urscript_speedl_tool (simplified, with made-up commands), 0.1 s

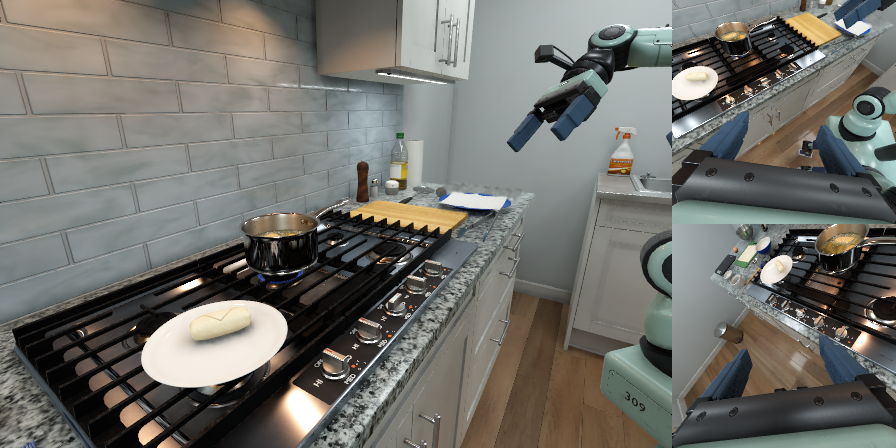R 355 46 625, -67 66 -33, -20 27 94, 94. L 290 28 242, -19 65 73, 98 9 17, 94. Camera 372, -1 31 95, 100 2 0

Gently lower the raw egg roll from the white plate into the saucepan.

right: speedl(in_tool([0.140, 0.044, 0.107, 0.02, 0.22, -0.48]), a=5)
right: rq_move(0)
left: speedl(in_tool([0.000, 0.000, 0.000, 0.00, 0.00, 0.00]), a=5)
left: rq_move(0)
